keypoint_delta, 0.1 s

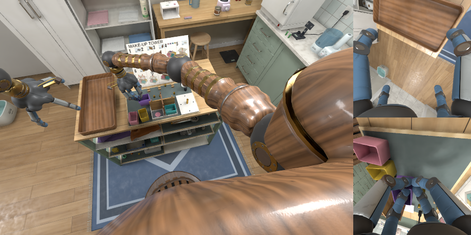R -257 785 586, 32 93 -17, 48 0 88, 6, tips 0 -13 178, 10 0 178, 0 13 177, -13 0 179. L -585 569 398, -19 91 36, 96 26 -15, 195, tips 0 110 179, 110 0 179, 0 -110 179, -110 0 179. Camera 1729, 0 88 48, 100 0 0

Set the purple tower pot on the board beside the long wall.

R542496498506499504500499493t500507496i486500492m500489493r515500491 L501499500500501500500500500
